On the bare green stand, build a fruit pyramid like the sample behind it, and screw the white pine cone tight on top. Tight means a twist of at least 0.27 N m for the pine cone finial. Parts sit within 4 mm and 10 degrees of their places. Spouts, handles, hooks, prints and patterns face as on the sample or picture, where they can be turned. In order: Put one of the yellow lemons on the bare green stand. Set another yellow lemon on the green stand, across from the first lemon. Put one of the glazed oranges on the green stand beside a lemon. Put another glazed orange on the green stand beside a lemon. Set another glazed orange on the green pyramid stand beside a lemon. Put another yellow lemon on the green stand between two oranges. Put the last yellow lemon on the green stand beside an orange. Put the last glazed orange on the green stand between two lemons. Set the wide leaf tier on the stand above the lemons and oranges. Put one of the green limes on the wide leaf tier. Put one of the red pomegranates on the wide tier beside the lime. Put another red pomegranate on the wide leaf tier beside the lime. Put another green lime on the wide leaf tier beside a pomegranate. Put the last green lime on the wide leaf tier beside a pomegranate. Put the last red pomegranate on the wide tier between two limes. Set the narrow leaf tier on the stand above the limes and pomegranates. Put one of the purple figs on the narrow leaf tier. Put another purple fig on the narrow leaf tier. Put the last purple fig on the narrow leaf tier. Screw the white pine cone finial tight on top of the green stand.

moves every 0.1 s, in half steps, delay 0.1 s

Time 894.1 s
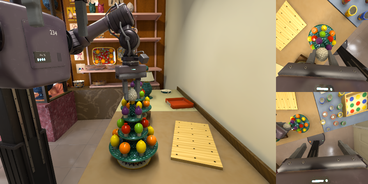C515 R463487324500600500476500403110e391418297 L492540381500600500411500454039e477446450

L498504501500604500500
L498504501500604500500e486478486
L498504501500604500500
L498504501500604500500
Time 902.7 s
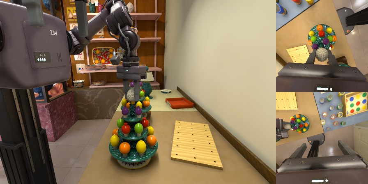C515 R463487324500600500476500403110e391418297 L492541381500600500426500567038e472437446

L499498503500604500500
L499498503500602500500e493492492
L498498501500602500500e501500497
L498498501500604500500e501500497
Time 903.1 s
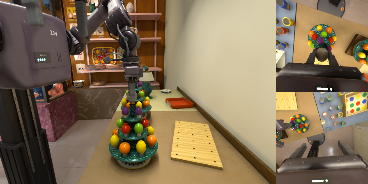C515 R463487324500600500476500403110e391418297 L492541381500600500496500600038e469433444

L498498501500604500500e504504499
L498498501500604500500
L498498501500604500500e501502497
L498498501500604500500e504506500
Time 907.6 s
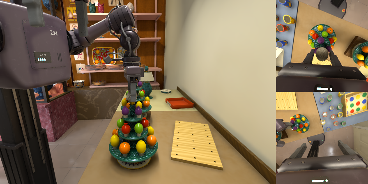C515 R463487324500600500476500403110e391418297 L493541381500600500480500598051e478448451

L499500503500396500500
L499498503500396500500e500500496
L497498503500396500500e499498496
L496498501500398500500e499498496
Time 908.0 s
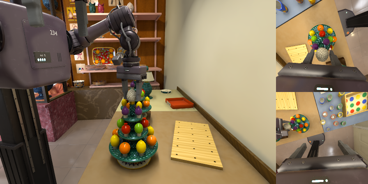C515 R463487324500600500476500403110e391418297 L493541381500600500412500547051e478449451

L496500501500398500500e500502496
L499498503500398500500e503504497
L499500503500396500500e500500496
L499500503500396500500
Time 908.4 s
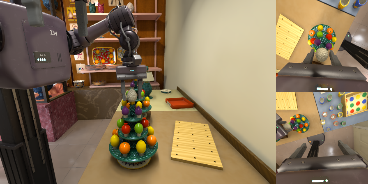C515 R463487324500600500476500403110e391418297 L492541381500600500404500471051e478448451

L496498501500396500500e504510500
L499498503500404500500e500498494
L499498503500440500500
hold
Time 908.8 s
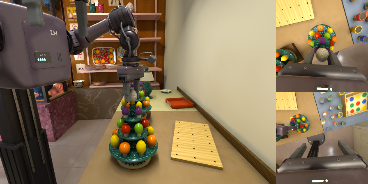C515 R463487324500600500476500403110e391418297 L493541381500600501448500415051e479449451

hold
L496500501500500500460
L496500501500500500460
L499498503500502500460
L499498503
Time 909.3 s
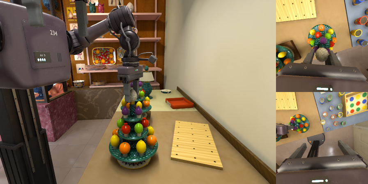C515 R463487324500600500476500403110e391418297 L492541381500600500451500413051e479449451

hold
L496498501500500500460
L496498501500500500490
L496498501497500499490
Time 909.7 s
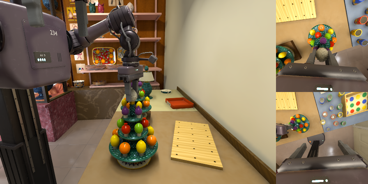C515 R463487324500600500476500403110e391418297 L493541381500600501451500413038e479449451

L496498501499506498490
L496498501500544500500e495488493
L497500503500584500500
L497500503500600500500e489478489
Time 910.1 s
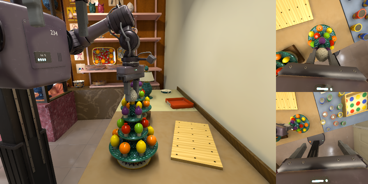C515 R463487324500600500476500403110e391418297 L493541381500600500432500427038e478448451

L497500503500602500500
L497500503500602500500
L497500503500604500500e486476486
L499500503500604500500
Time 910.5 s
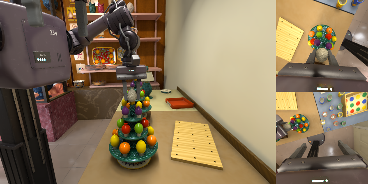C515 R463487324500600500476500403110e391418297 L492541381500600500400500496038e476443449

L499500503500604500500
L499500503500604500500e485478484
L499500503500604500500
L499500503502602499500
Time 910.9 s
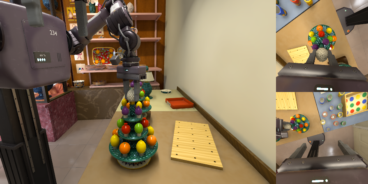C515 R463487324500600500476500403110e391418297 L492541381500600500427500569038e472437447

L499500503501602497500
L499500503499604498500e491490488
L499500503500604500500e500500496
L499500503500604500500e500502496
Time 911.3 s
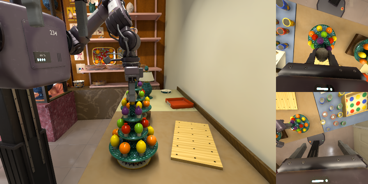C515 R463487324500600500476500403110e391418297 L492541381500600500497500600038e469433444

L499500503500604500500e500502496
L500500500500604500500e500500494
L500500500500602500500e503502497
L500500500500604500500e503502497
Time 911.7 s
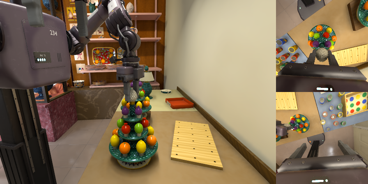C515 R463487324500600500476500403110e391418297 L492541381500600500569500572038e469433444

L498500501500604500500e502502499
L498500501500604500500e502504499
L498500501500604500500e501500497
L498500501500604500500e500500496
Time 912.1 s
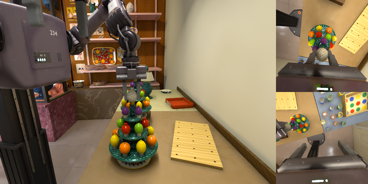C515 R463487324500600500476500403110e391418297 L492541381500600500600500501038e469433444

L498500501500604500500e499500496
L498500501500604500500e502504499
L498500501500602500500
L498500501500602500500
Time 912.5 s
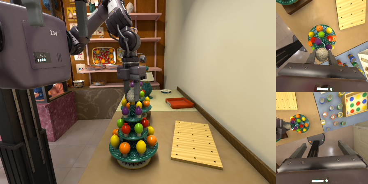C515 R463487324500600500476500403110e391418297 L493541381500600500571500430038e469433444

L498500501500604500500
L496500501500604500500
L496500501500596500500
L496500501500560500500
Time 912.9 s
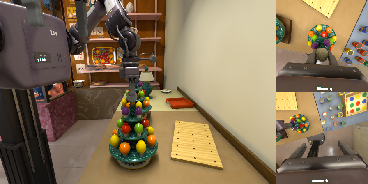C515 R463487324500600500476500403110e391418297 L493541381500600500501500400038e465429441

L496500501500520500500
hold
hold
L496500501500500500513
hold
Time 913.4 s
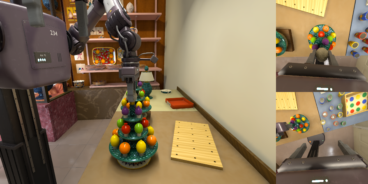C515 R463487324500600500476500403110e391418297 L493541381500600500484500401038e463427439

hold
hold
L499498503
hold
L499498503500476500500
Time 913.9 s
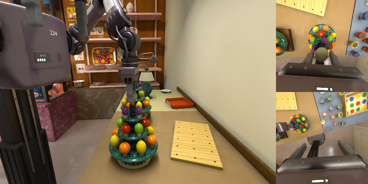C515 R463487324500600500476500403110e391418297 L492541381500600500484500401051e463428439

L499498503500434500500
L499498503500406500500
L499498503497398499500
L499500503499398498500
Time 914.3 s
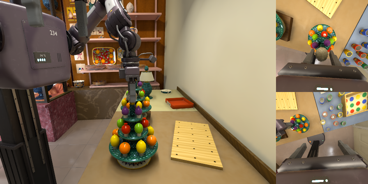C515 R463487324500600500476500403110e391418297 L492541381500600501526501403051e466430442

L497500503500398500500
L499498503500396500500
L499498503500398500500
L498500501500398500500e516522507
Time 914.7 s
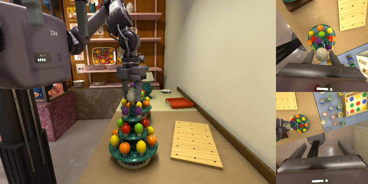C515 R463487324500600500476500403110e391418297 L492541381500600500587500450051e471436446

L496500501500396500500
L497498503500396500500
L499498503500398500500
L498500501500398500500
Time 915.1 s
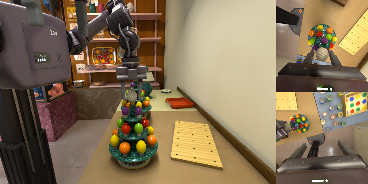C515 R463487324500600500476500403110e391418297 L492541381500600500596500527051e474441448

L498500501499396498500e513522506
L497498503499396498500
L497498503500398500500
L497500503500398500500
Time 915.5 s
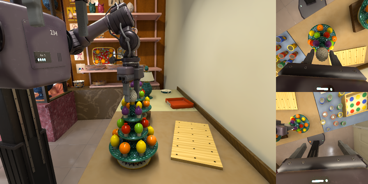C515 R463487324500600500476500403110e391418297 L493541381500600500549500587051e477446450

L498500501500398500500e503506497
L498498501500396500500e498496494
L498498501500396500500e499498496
L496500501500396500500e501500497
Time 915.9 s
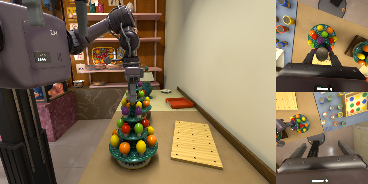C515 R463487324500600500476500403110e391418297 L493541381500600500473500596051e478448451

L497498503500398500500e502502499
L499498503500398500500e499498496
L499500503500396500500
L498500501500396500500e501500497
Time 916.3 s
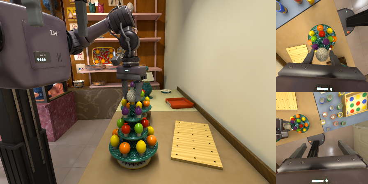C515 R463487324500600500476500403110e391418297 L492541381500600500413500549051e478448451

L497500503500396500500e499496498
L497496503500398500500e501500497
L496498501500398500500e501502497
L498500501500396500500
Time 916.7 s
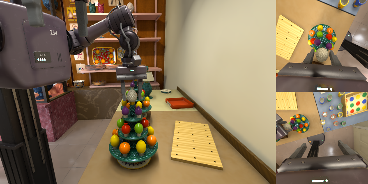C515 R463487324500600500476500403110e391418297 L492541381500600500404500472051e478448451

L499500503500396500500e507518502
L499498503498420501500
L499498503500462500500
hold
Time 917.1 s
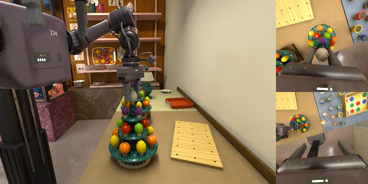C515 R463487324500600500476500403110e391418297 L493541381500600500446500416051e479451451

hold
L496500501500502500460
L496500501500502500460
L497498503500500500460
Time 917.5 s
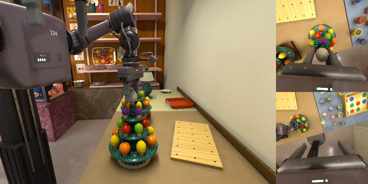C515 R463487324500600500476500403110e391418297 L493541381500600500450500414051e480451451

L499498503
L499498503497500499461
hold
L498504501
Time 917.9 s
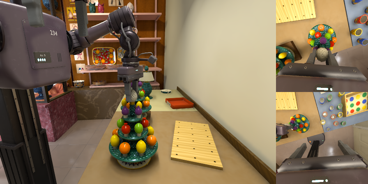C515 R463487324500600500476500403110e391418297 L492541381500600500449500414038e480451451

L498512501
L498516501500524500500
L499516503500566500500e497492493
L499516503500596500500e493484492
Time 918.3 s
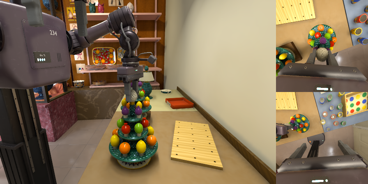C515 R463487324500600500476500403110e391418297 L492541381500600500444500417038e480451451

L499516503500606500500e493484492
L499516503500608500500e494486490
L499516503500608500500e493486488
L499516503500608500500e491484488
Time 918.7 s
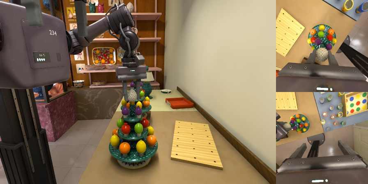C515 R463487324500600500476500403110e391418297 L492541381500600500402500479038e477446450

L499516503500606500500e490484487
L499516503500606500500e490484485
L499516503500608500500e490484485
L499516503500608500500e489482483
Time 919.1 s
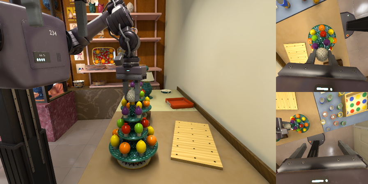C515 R463487324500600500476500403110e391418297 L492541381500600500417500556038e474441448

L499516503500606500500e488482481
L499516503500582500500
L499516503500540500500
L499516503500512500500
